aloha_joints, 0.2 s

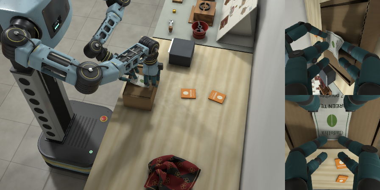R joints 70 10 -90 72 68 -79 -26, 502 1 106, 7 0 -100, -1 100 0, 19, tips 19 -17 130, 19 18 130, -19 19 131, -19 -19 131. L joints 46 19 -98 113 -10 -96 97, 413 0 123, 80 1 -60, -60 0 -80, 21, tips 18 23 130, 19 -14 129, -19 -14 129, -19 20 130. Torso joints 772. Base. Camera 745 -933 1311, -18 57 -80, 97 26 -4
[0.799, 0.339, -1.714, 1.978, -0.173, -1.667, 1.696, 0.18, 0.018, 0.023, 0.130, 0.019, -0.014, 0.129, -0.019, -0.014, 0.129, -0.019, 0.020, 0.130, 1.218, 0.170, -1.575, 1.258, 1.187, -1.374, -0.452, 0.17, 0.019, -0.017, 0.130, 0.019, 0.018, 0.130, -0.019, 0.019, 0.131, -0.019, -0.019, 0.131, 0.772, 0.000, 0.000, 0.000]

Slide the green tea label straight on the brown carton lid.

[0.791, 0.341, -1.689, 2.012, -0.119, -1.690, 1.673, 0.21, 0.018, 0.023, 0.130, 0.019, -0.015, 0.129, -0.019, -0.015, 0.129, -0.019, 0.020, 0.129, 1.211, 0.171, -1.583, 1.254, 1.173, -1.359, -0.449, 0.20, 0.019, -0.018, 0.131, 0.019, 0.019, 0.132, -0.019, 0.019, 0.131, -0.019, -0.019, 0.131, 0.772, 0.000, 0.000, 0.000]
